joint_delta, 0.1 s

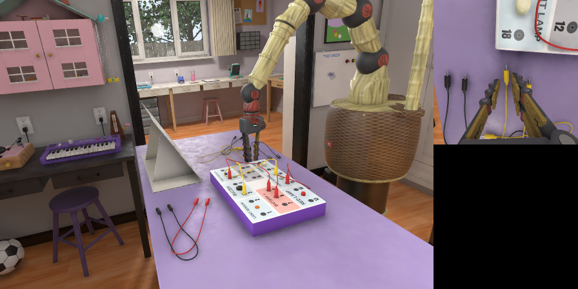R joints -11 29 36 83 0 31 81, 609 113 33, 0 0 -100, 94 34 0, 26. Torso joints 262. Base. Camera 847 1168 490, -8 -94 -34, -99 11 -6

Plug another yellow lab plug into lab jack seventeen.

R501511505495503488497500 B500500500
